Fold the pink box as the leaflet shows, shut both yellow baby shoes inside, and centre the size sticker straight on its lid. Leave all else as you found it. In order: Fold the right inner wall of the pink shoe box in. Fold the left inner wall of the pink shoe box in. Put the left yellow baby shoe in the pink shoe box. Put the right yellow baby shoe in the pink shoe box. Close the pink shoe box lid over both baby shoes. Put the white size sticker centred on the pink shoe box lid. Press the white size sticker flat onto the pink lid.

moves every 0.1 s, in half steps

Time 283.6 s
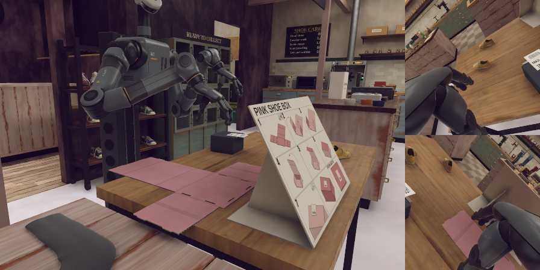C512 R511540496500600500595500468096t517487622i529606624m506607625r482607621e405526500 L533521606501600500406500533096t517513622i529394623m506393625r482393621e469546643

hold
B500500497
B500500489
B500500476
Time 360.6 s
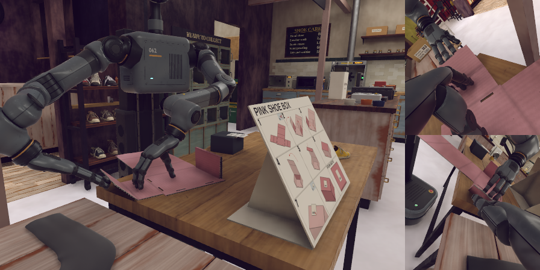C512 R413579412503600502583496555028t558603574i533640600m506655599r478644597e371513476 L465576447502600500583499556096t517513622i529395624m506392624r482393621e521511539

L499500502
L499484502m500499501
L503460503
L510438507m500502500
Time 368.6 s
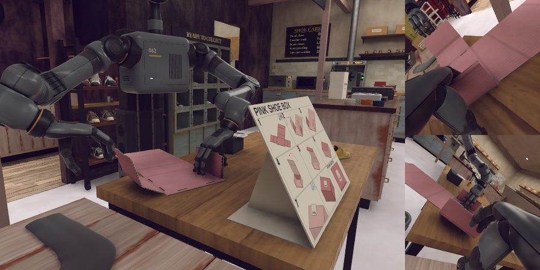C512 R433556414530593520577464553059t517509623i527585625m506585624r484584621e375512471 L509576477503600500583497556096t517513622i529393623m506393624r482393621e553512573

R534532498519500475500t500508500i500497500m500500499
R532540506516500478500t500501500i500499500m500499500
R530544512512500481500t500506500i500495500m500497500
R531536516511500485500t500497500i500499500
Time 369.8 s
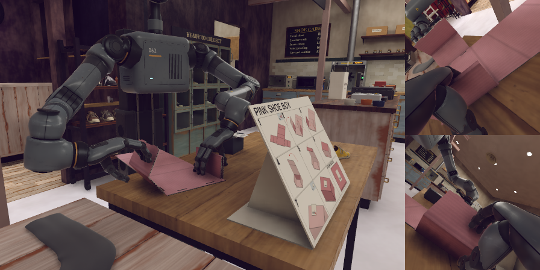C512 R456563428557573539560431542055t517511623i527582625m506583624r484583621e387524474 L509576477503600501583497556096t517513622i529393623m506393624r482393621e553512573

R537508522507500490500
R535512522501500498500i500501500
R533514521495500509500
R530516518488500519500
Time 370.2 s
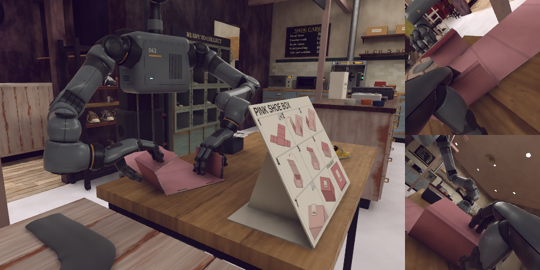C512 R463565432556574538561433542056t517511623i527583625m506583624r484583621e388528477 L509576477503600501583497556096t517513622i529393623m506393624r482393621e553512573

R525518514484500522500
R520520511484500522500m500500501
R514520509488502517500
R508514502494502511500i500499500
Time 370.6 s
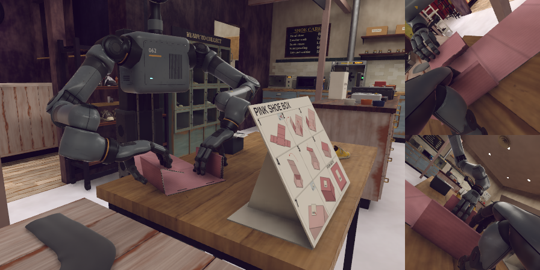C512 R466568435545584530569446548057t517511623i527584625m506584625r484583621e386528479 L509576477503600501583497556096t517513622i529393623m506393624r482393621e553512573

R503508499499500504500
hold
Rm500499500 Lm500497501
R501502498
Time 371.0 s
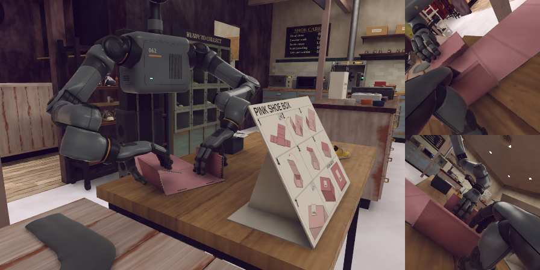C512 R466569435544585530570447548056t517510623i527583625m506584625r484583621e386528479 L509576477503600500583497556096t517513622i529393623m506393625r482393621e553512573

R501504498t500504500r500496500
R499508496503500497500t500505500r500495500
R499512496504500495500t500505500r500495500
R501512496t500504500r500495500
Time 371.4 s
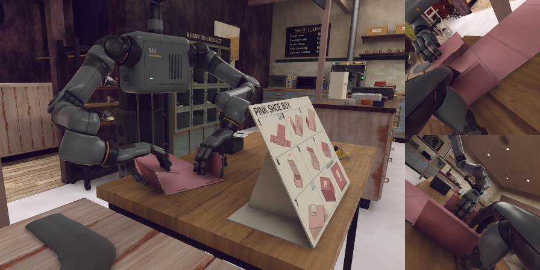C512 R466570435546583531568444547052t517515623i527583625m506583625r485579621e386528479 L509576477503600500583497556096t517513622i529393623m506393625r482393621e553512573

R503510499t500504500r500501500
R503510499r500501500
R503510499t500503500r500502500 Lm500497500
R503510499t500503500
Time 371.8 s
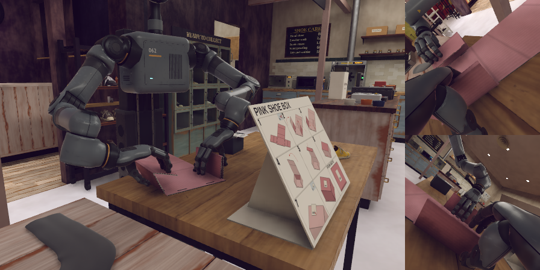C512 R466571435546583531568444547048t517518623i527583625m506583625r485579621e387528479 L509576477503600500583497556096t517513622i529393623m506393625r482393621e553512573

R503508499499500504500t500503500 Lm500497499
R504506499491500514500t500503500
R506504502484500522500t500503500
R508504502481500527500e477482493
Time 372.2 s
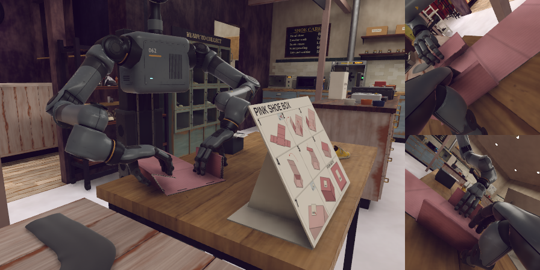C512 R467572435536590525574456551044t517522623i527583625m506583625r484580621e385528479 L509576477503600501583497556096t517513622i529393623m506393624r482393621e553512573

R507504504480500529500t500502500
R506504502479500531500t500502500 Lm500497501
R506506502477500532500t500502500
R508504502474500534500t500499500i500499500
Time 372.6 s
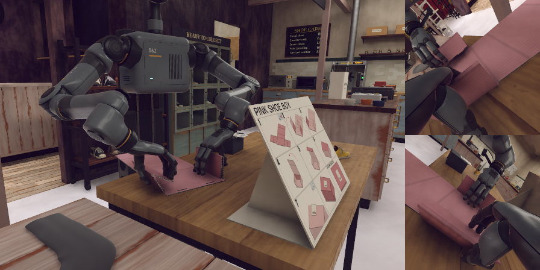C512 R468573436513599509581484556043t517524623i527583625m506583625r484580621e382523476 L509576477503600501583497556096t517513622i529393623m506393624r482393621e553512573

R509502505476502534500t500504499i500496500m500497499r500499500
R510502503477502532500
R508502502482500524500t500505499i500496500
R506502502497500503500t500505499i500496500m500497500r500499500
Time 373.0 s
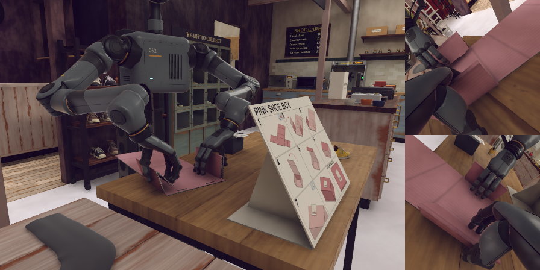C512 R469573436494600495582508557037t517526623i527580625m506581624r485579621e382520473 L509576477503600501583497556096t517513622i529393623m506393624r482393621e553512573

R504502501507500490500t500505499i500495500
R506506502504500495500t500506499i500495499m500497500r500499500
R508506502495498509500t501507499i500495499m500497500r500498500
R510504503491500516500t501508499i500495500m500497500
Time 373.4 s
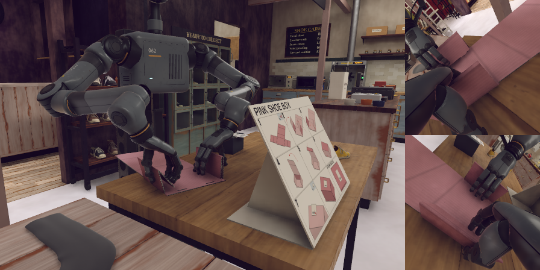C512 R470573437493600495582508557031t517529622i526576624m506577624r485578621e383521473 L509576477503600501583497556096t517513622i529393623m506393625r482393621e553512573

R510506503491500514500t501509498i500495500m500497500r500498500
R508512502493500508500t501510498i500494500m500497500r500498500
R506518502496500507500t501512497i500494499m500496499r500498500
R508516502492500512500t501512497i500494499r500498500
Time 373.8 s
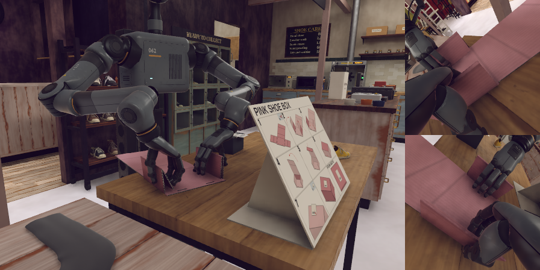C512 R470575438486599490581517556026t517531623i526572624m506574624r485575621e385520472 L509576477503600500583497556096t517513622i529393623m506393625r482393621e553512573

R509516505488500517500t501514496i500494499m500497500r500498500
R509516505487500521500t501516495m500497500r500497500
R511516506486500525500t501519494
R512516508483500526500i499491499m500495500r500497499
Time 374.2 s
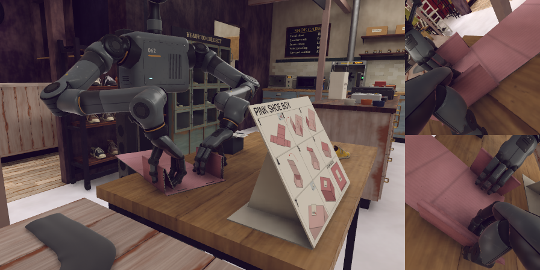C512 R472575438475595482579531554029t517529623i526573624m506575623r485573621e388520470 L509576477503600500583497556096t517513622i529393623m506394625r482393621e553512572

R513514506484500524500t502520494m500494500r500497499 L502514501
Rt502522493 L502514501
Rt502524492r500498500
R499510497t502526492i500493499
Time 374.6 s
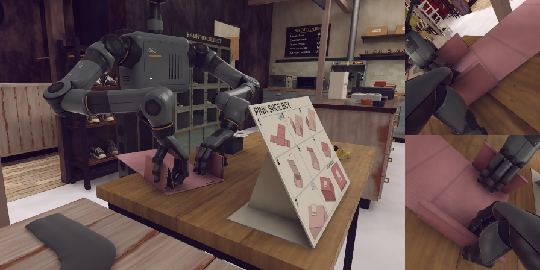C512 R473575439469592477576538552027t517528623i526570623m506573623r485570620e391519468 L509576477503600500583497556096t517513622i529393623m506392625r482393621e553512573

R499510497498500506500
Rt503527490i499492498r500498500
R501512498
Rt503528489i499491498m500496499r500497500
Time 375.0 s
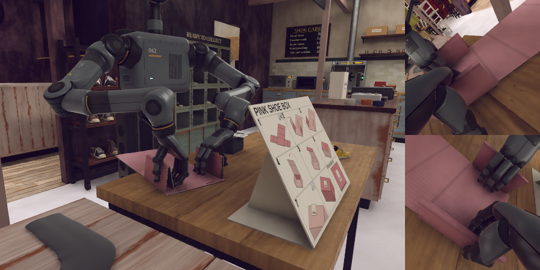C512 R473575439468592477576539552026t517529623i526570623m506573623r485570620e391519468 L509576477503600500583497556096t517513622i529393623m506392624r482393621e553512573

hold
Rt503530488i499490498m500495499 Lm500498500
hold
Rt504531487i499489498
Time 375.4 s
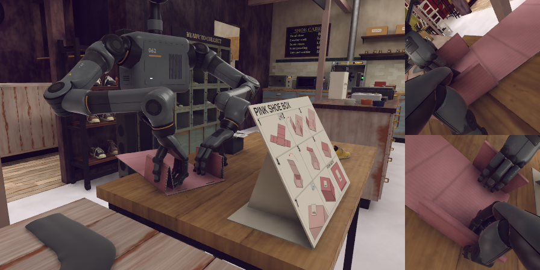C512 R473575439468592477576539552025t517529623i526570623m506572623r485570621e391519468 L509576477503600501583497556096t517513622i529393623m506392624r482393621e553512573

Rt504532487i499488498m500494499 Lm500499501
hold
hold
L500514500
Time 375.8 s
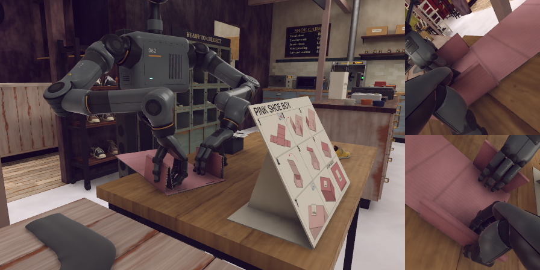C512 R472575439467592477576540552022t517531623i526568623m506571623r485569621e391519468 L509576477503600500583497556096t517513622i529393623m506393625r482393621e553512573

Rt504531486r500500499
hold
hold
Rt504530487r500497500
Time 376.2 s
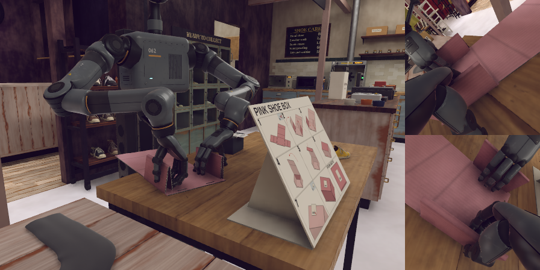C512 R472575439467591477576540552021t517532623i526568623m506571623r485569620e391519468 L509576477503600500583497556096t517513622i529393623m506393625r482393621e553512573

hold
hold
R499508497507500492500t502518493i500494498m500498499r500499500
R494508494514500483500t500503499i500499500m500499500r500500499 Lm500497500
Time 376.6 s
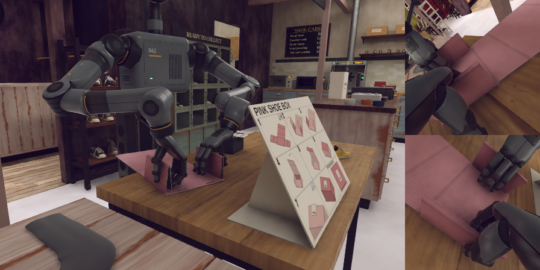C512 R472575438469593478577538552020t517532622i525568623m506570623r486568620e390519469 L509576477503600500583497556096t517513622i529393623m506393625r482393621e553512573

R490508491518500478500t500499500i500501500m500502500r500501500
R490506491516500478500t500497500i500502500m500503500r500502500
R489502490516500478500t500498500i500503500m500504500r500503500 Lm500498500
R487500489516500478500t500498500i500503500m500504500r500504500
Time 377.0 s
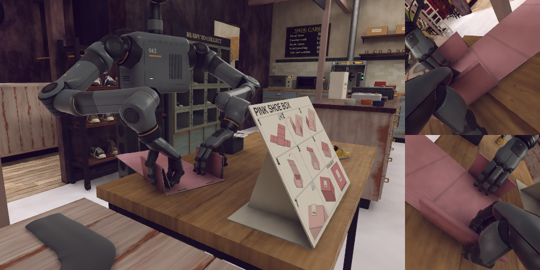C512 R470576437487599490581516556026t517529622i526571623m506573623r485570620e385520471 L509576477503600500583497556096t517513622i529393623m506392624r482393621e553512573

R487502487516500478500t500498500i500503500m500502500r500502500
R487502489515500480500i500503500m500499500r500500501 L498512499
R492502493511500487500t500498500m500497500r500499500
Rt500499500m500497500
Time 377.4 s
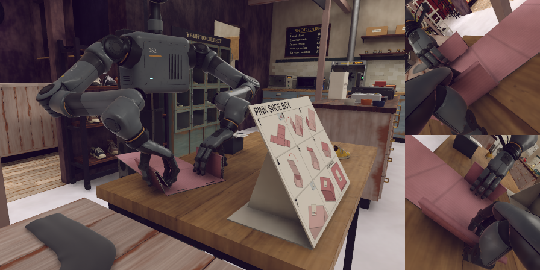C512 R468576436499600499583502556030t517527622i526574623m506573623r485572621e382521474 L509576477503600501583497556096t517513622i529393623m506393624r482393621e553512573

Ri500499500 Lm500498501
Ri500497500m500498500 L502514501
Rt501501500i500496500m500498500
Rt500496501i500501501m500502501r500499501
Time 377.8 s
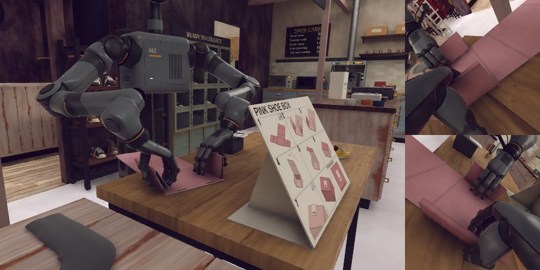C512 R468576436499600499583501556028t517527622i526571623m506571624r485571620e382521474 L509576477503600500583497556096t517513622i529393623m506393624r482393621e553512573

R501502496503500499500i500497501r501494501
R501502496504500495500i499491501r501490501
R499502497504500493500r500498500
R499502497504500495500t501505500i500499500m500499500
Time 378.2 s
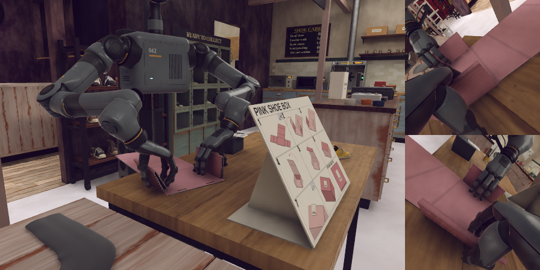C512 R468576436503600501583497556030t517523623i525565625m506574624r486565621e382521474 L509576477503600500583497556096t517513622i529393623m506393625r482393621e553512573

R499502497503500497500t502519496i500496498m500495499
R501502498503500497500t503530490i499490496m500491498r500499499
R501502498503500497500t503529488i499486494m500491497r500495499 Lm500497501
R501502498503500497500t503523490i499484494m500491497r500496499
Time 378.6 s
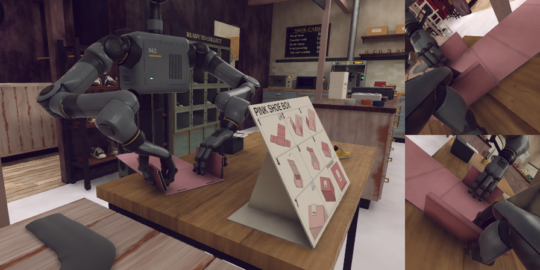C512 R468576436505600503583494556009t517538620i525563623m506565622r486565620e382522475 L509576477503600500583497556096t517513622i529393623m506394625r482393621e553512573

R501500498503500497500t503521492i499482494m500493499r500497499
R501500498503500497500t502517493r500497500
R501500498501498496500t503519492i499483494m500495499r500498500 Lm500496500
R501502496501498496500t503521491i499482493m500494498r500498500
